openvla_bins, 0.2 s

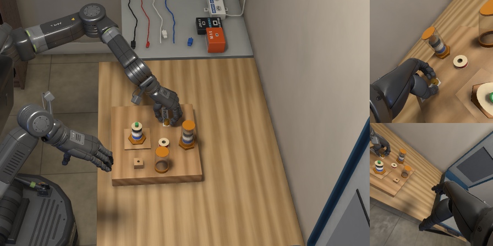R -267 104 1416, -5 64 76, 100 -2 9, 96, tips 15 -12 123, 21 106 124, 4 106 125, -13 107 122, -28 104 102. L -65 -13 1841, -5 65 76, -98 -17 8, 26, tips 15 -26 124, 24 -67 125, 6 -67 125, -9 -40 66, -21 -39 60. Camera 1467, 5 -65 -76

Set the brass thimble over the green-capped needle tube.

128 128 128 128 128 128 255 128 128 128 128 128 128 128 128 128 128 128 128 128 128 128 128 130 131 128 128 128 48 128 126 128 128 130 128 128 131 128 128 128 128 128 128 128
